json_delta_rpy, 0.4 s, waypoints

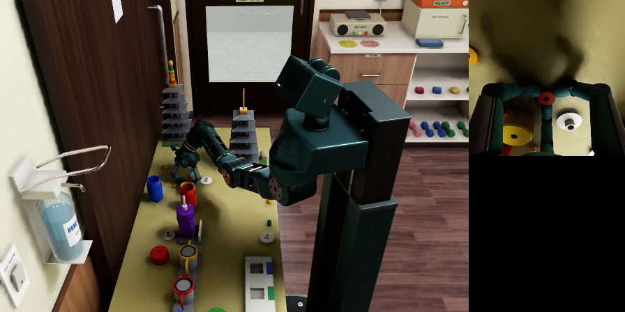R 306 -539 718, 0 1 -100, -100 -1 0, 24, tips 0 -20 137, 17 10 137, -18 10 137. Base. Camera 431 860 1808, -18 -80 -57, -97 23 -1

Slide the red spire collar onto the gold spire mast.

{"arm": {"position": {"x": 0.0, "y": 0.4, "z": -2.0}, "rotation": {"roll": 0.2, "pitch": 0.1, "yaw": 0.0}, "grip": 0.05, "thumb": {"thumb_x": 0.0, "thumb_y": 6.0, "thumb_z": -4.4}, "index": {"index_x": -10.0, "index_y": -6.0, "index_z": -7.4}, "middle": {"middle_x": 10.7, "middle_y": -6.1, "middle_z": -7.4}}}
